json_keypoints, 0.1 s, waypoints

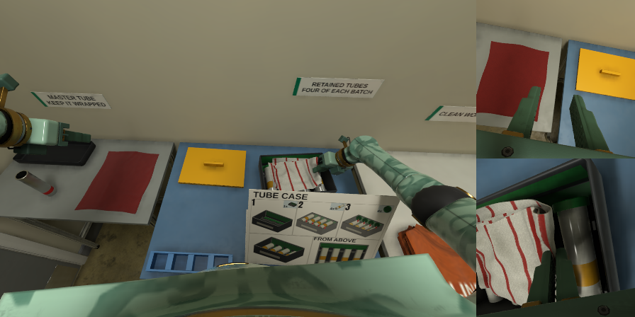R 492 -364 83, 22 37 -90, -2 -92 -39, 4. L 445 365 404, 57 -13 -82, -20 -98 1, 36. Base. Camera 90 -6 765, 58 -5 -81, -8 -100 0
{"right": {"points": [465.4, -408.5, 191.3, 492.4, -352.6, 87.9, 492.0, -374.5, 78.7]}, "left": {"points": [377.0, 380.0, 502.0, 439.1, 337.4, 404.5, 450.4, 392.3, 403.8]}, "base": [0.0, 0.0, 0.000]}

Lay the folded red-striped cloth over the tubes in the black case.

{"right": {"points": [454.8, -409.3, 190.5, 482.0, -352.2, 87.7, 481.6, -375.4, 77.8]}, "left": {"points": [376.9, 379.6, 501.7, 439.4, 337.6, 404.1, 450.2, 392.5, 403.4]}, "base": [-0.2, 0.0, 0.000]}
